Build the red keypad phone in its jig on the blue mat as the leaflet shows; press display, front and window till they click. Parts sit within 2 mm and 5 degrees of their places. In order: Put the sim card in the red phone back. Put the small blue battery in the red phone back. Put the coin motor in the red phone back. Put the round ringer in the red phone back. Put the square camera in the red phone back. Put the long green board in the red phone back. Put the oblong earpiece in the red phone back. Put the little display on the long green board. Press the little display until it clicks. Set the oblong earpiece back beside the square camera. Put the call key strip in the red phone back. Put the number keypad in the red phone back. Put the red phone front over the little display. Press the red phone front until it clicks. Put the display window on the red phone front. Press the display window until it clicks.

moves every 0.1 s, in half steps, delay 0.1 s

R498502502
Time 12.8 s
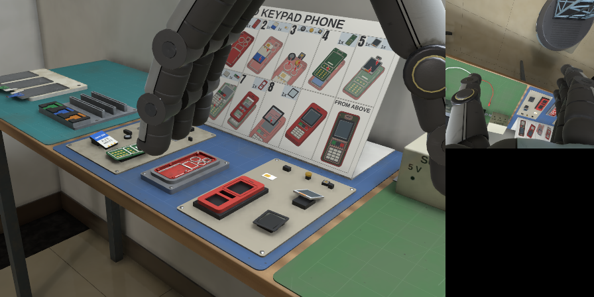C524 R516526315501600500408501540152t500408676i530590678m500590678r470590678e418387306

Ri500503499r500503499
Ri500513494r500513494
Ri500520490r500520490
Ri500528483r500528483
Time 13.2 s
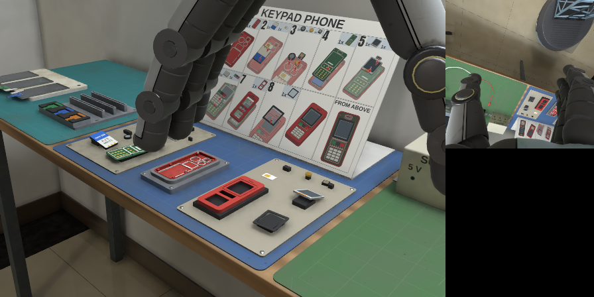C524 R516526316501600500408501540152t500408676i530598675m500590678r470598675e418387306

Ri500521485r500521485
Ri500511491r500511491
R499502506i500505496r500505496
hold
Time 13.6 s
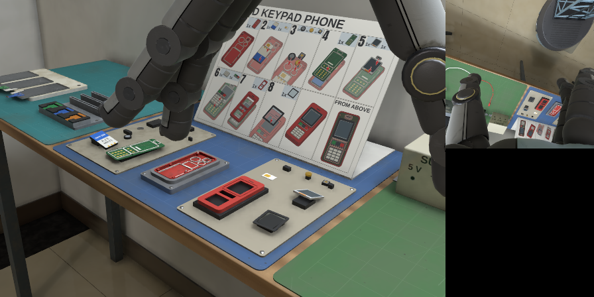C524 R516526315501600500408501540152t500407676i530618663m500590678r470618663e418387306

Ri500507494r500507494
R500506512t500504500m500497500
R500512526500502500500t500507500m500493500
R500522544500504502500t500510500m500490500
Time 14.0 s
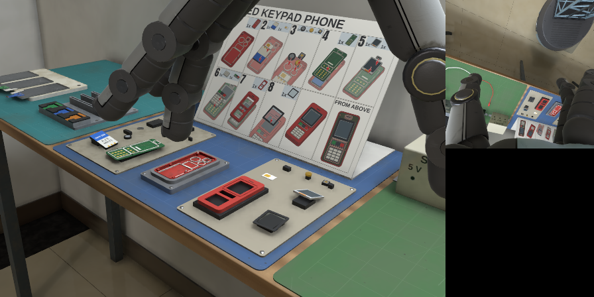C524 R516526316501600500408501540152t500410676i530624658m500588678r470624658e418387306

R502528556502504502500t500510500m500490500
R503532564502504502500t500510499m500490499
R501534564502504502500t500508499m500490499
R501534564502504502500t500507500m500490500
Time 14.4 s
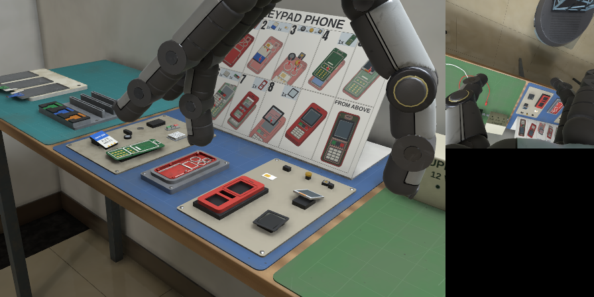C524 R516532327499600501410499543129t500422676i530625657m500574678r470625657e424389307

R501534564502504502500t500506500m500490500
R504532566502506502500t500507500m500489500
R502532566502506502500t500507500m500488500
R502534566502504502500t500508500m500488500
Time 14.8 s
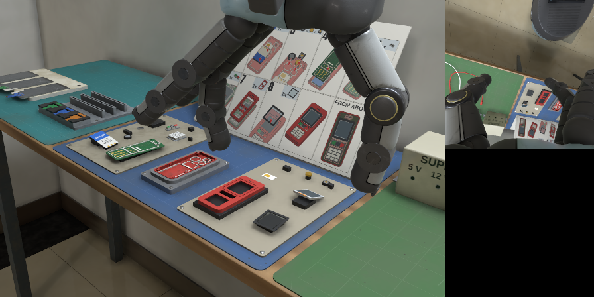C524 R517539340498600503412497547109t500430676i530625657m500561678r470625657e432392310

R504534566502504502500t500508500m500489500
R504534566502504502500t500509499m500489497
R503534564502504502500t500509500m500489492
R501534564502504502500t500509500m500488488
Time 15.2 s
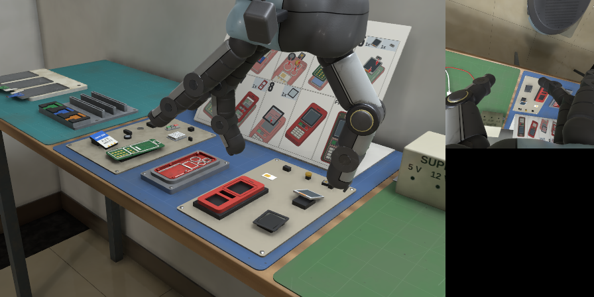C524 R518545353496600504413495549085t500438676i530625657m500547676r470625657e440396314

R501534564503504504500t500509500m500489485
R504534566502504502500t500509500m500490490
R504534566500506502500t500510496m500491495
R502534566500506502500t500511491m500490499
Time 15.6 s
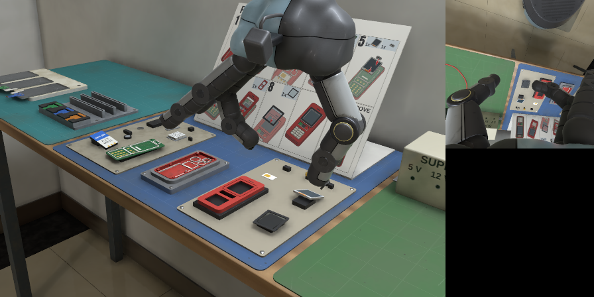C524 R519552366494600506415492552061t500448676i530625657m500532661r470625657e448401319

R501534564502504502500t500511486m500489499
R501534564502504502500t500510485m500489499
R503534564502504502500t500510490m500489500
R502536566502504502500t500508495m500495500
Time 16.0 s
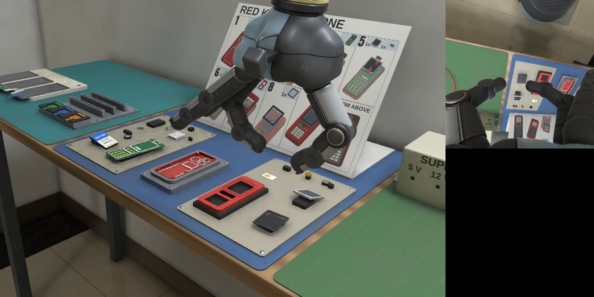C524 R520558379493599507417490555033t500463661i530625657m500520660r470625657e456406326

R501536564502506502500t500507499m500495500
R503534564502506502500t500506500
R503534564502504502500t500505501
R503534564502504502500t500507500
